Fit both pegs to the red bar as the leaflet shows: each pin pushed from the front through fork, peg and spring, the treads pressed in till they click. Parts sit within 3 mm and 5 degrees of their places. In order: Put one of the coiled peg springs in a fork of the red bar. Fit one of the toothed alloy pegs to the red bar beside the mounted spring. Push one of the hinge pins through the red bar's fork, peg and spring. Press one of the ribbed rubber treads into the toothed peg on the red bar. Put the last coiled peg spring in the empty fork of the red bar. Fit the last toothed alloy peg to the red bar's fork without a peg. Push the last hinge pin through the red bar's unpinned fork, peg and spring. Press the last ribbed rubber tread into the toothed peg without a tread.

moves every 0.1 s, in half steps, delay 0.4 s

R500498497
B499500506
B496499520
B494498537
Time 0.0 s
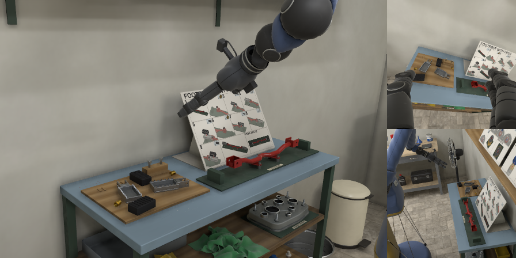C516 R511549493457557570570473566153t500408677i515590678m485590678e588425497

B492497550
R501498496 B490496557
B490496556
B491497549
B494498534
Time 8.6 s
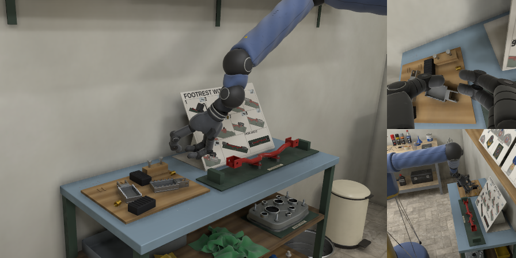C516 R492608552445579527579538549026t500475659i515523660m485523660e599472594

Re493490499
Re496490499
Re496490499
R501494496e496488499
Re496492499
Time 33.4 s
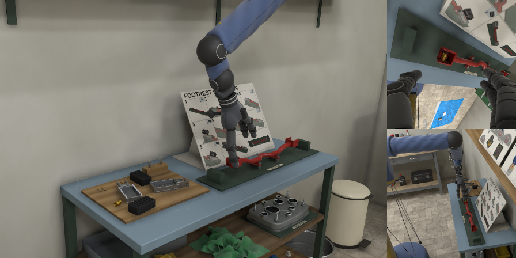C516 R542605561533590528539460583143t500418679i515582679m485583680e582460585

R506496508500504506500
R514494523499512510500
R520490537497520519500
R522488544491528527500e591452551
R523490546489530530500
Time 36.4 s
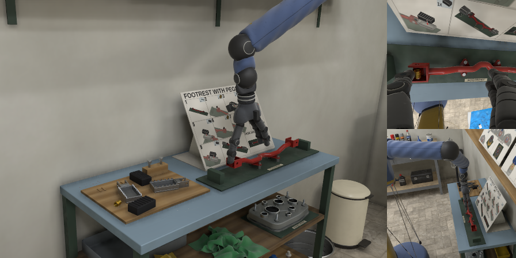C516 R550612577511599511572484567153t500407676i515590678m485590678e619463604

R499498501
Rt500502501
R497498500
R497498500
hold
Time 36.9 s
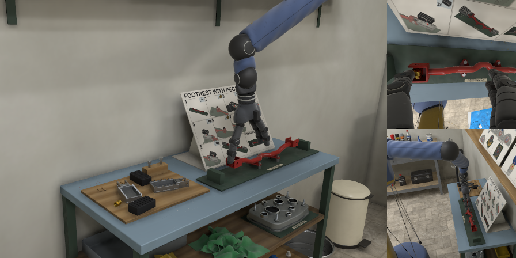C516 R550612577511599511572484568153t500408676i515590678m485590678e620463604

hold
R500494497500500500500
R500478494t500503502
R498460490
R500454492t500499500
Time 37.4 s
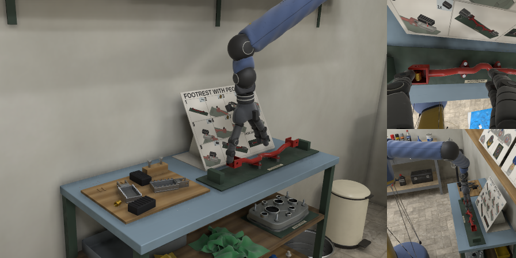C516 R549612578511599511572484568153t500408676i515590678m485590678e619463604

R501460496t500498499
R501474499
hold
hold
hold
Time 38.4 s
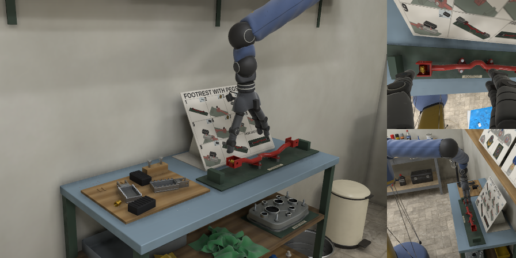C516 R549603577511599511572484568153t500408677i515590678m485590678e621460604

hold
hold
hold
hold
hold
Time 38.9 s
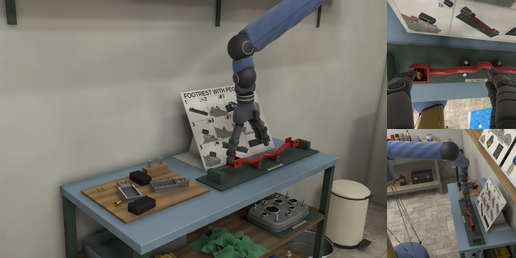C516 R550612577512599511572484568153t500408677i515590678m485590678e620464604

R501498499
hold
R501498499
R503498497
R503498497
R501498499
R500498500
R500498500t500501500
R500498500
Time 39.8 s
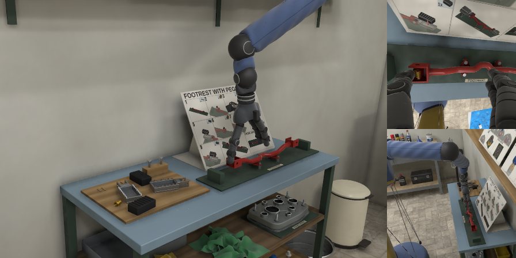C516 R550612577511599511572484568153t500407676i515590678m485590678e620464604

R500498500
R500498500t500502501
R499498499
hold
Rt500503501
R501498499
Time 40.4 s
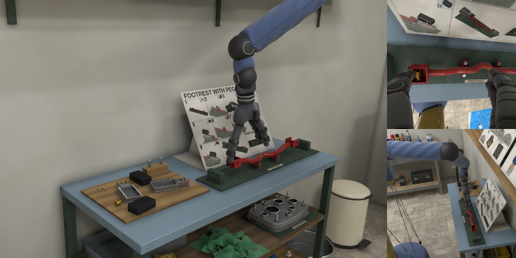C516 R550612578511599511572484568153t500407676i515590678m485590678e620464604

hold
R501490496
R498474493
R497458492t500501501
R498452493t500499500
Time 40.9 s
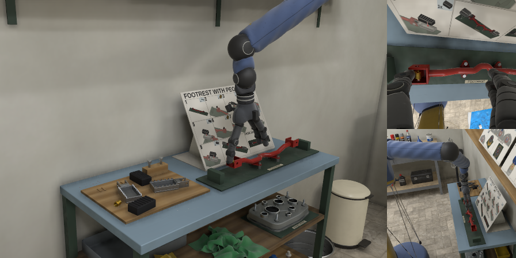C516 R549612578511599511572485568153t500408676i515590678m485590678e620464604

R501460496
R501478499
hold
hold
hold
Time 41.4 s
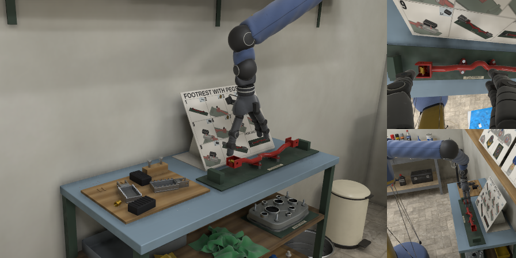C516 R549603577511599511572484568153t500409677i515590678m485590678e622460605

R498478496t500501500i500498500m500499500
R494462492t500509500i500490500m500490500
R478462477505500507500t500511500i500488500m500489500
R460470464509502517500t500510499i500489499m500490499e490492496
R449484458514500532500t500508499i500489499m500490499e501502501
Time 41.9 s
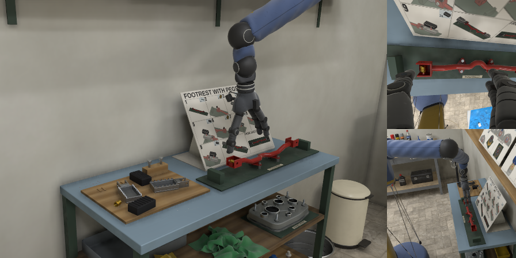C516 R549601577511599511572484568153t500409677i515590678m485590678e622459605

R444496454519500544500t500506500i500489500m500489500e516516506
R448500453519500553500t500506500i500488500m500488500e530528511
R451504453518498557500t500507500i500487500m500488500
R448504453517498556500t500507500i500488500m500488500
R441502449514500556500t500508500i500488500m500488500
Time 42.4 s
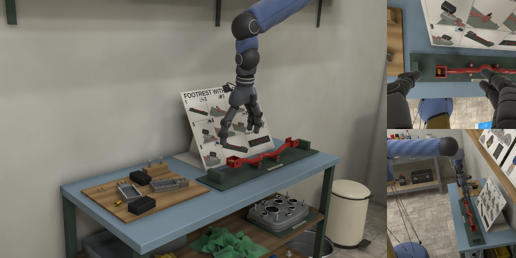C516 R537595569490597521575494566125t500424677i515570678m485572678e622457604

R429504441506502546500t500508500i500488500m500488500e506558500
R419504434497502536500t500509500i500488500m500488500e478546491
R406504431490502526500t500510500i500495500m500489500e458542481
R403506428487502518500t500510500i500495500m500495500e442534480
R402506427485500513500t500510500m500496500
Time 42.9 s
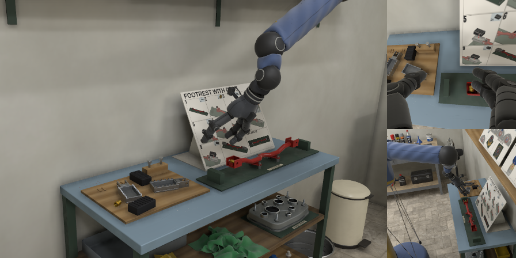C516 R522597557450580532572518567098t500434677i515554678m485555678e626468606

R402504427483500509500t500511500i500497500m500498500
R403508428479502502500t500503500i500497500m500496500
R403508431479502497500t500511498i500489498m500489498e422520458
R406512431483502495500t500503500i500498500m500498500e420522454
R409516433486502498500i500502500m500503500e426526451
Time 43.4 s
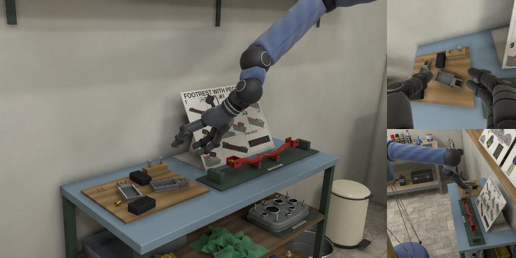C516 R492599536437573525569539561070t500451677i515544678m485543678e606480597

R425520442490502499500i500505501
R441518454
R465520470499500501500
R482520484499500501500
R495512493i500501500
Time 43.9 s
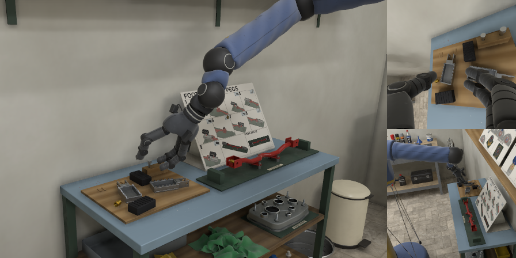C516 R467604518439578515572546553063t500456677i515541678m485541678e585486583

hold
hold
R500496497
R497498497
R490504502498500493500
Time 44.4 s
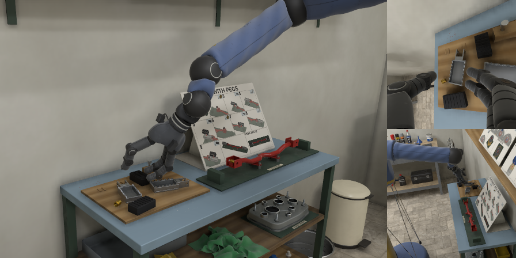C516 R462608514439578514572547552064t500456677i515542678m485542678e580490579

R483510506495500485500
R478512509493502472500
R475512512491502459500
R472510510489502450500
R472512510488502445500
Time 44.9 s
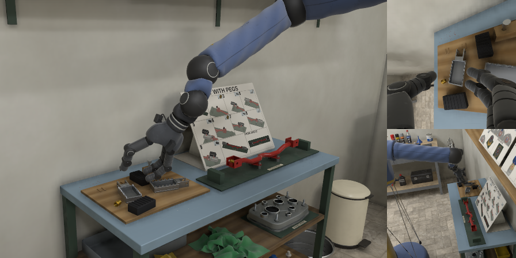C516 R460609515443581512574544551064t500456677i515542678m485542678e577490577

R476516508488502448500
R483520506490500455500
R490528502494500468500
R496538499499502483500
R500540497
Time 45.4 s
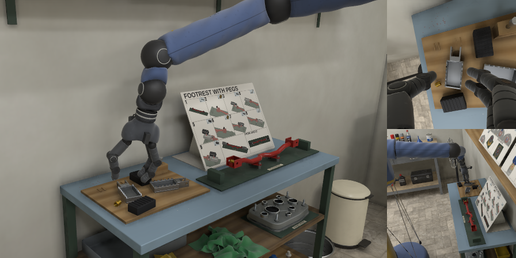C516 R454615518484599503587513547064t500456677i515543678m485542678e558488559

R503532500501500499500
R503520500
hold
hold
hold
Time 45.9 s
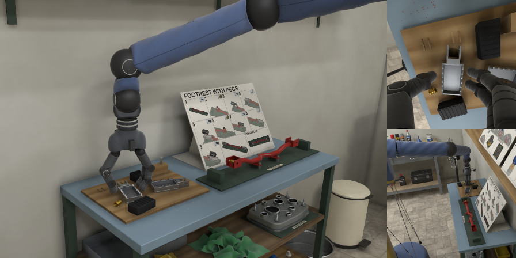C516 R452625519500600500589500546064t500456677i515543678m485542678e549494544

hold
Rt500509499i500492500m500492500
R503496497500498500500t500512499i500488500m500488500
Rt500512500i500488500m500488500
Ri500493500m500494500
R500496497t500502499i500499499m500499499
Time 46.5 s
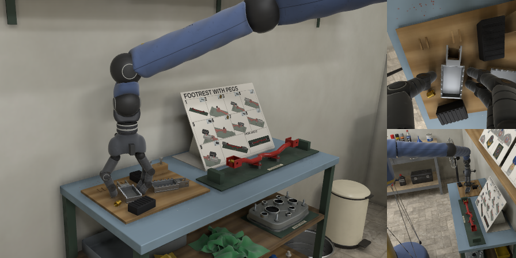C516 R452626519499600500588500547064t500456677i515542678m485542678e549495543

Rt500508497i500495498m500495498
Rt500513495i500491497m500490497
hold
R503492497t500514496i500488497m500488497
R503478497
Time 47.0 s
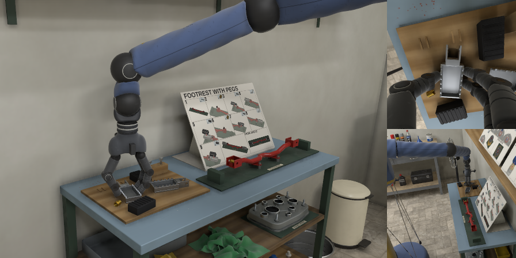C516 R452626519499600500588501547046t500465677i515534678m485534678e549495543

R504458498500502500500
R511438502502508504500
R519426506503514511500
R529430510502516521500
R537438512504520528500
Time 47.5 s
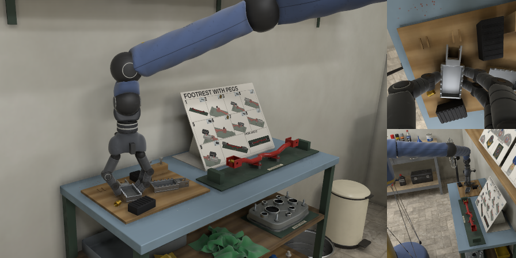C516 R452623519499600500588501547044t500467676i515533678m485533678e549492545

R543446515506524535500e579472591
R550450519505526542500e593476594
R560458520502528542500
R569464525499530543500
R578472531496534540500
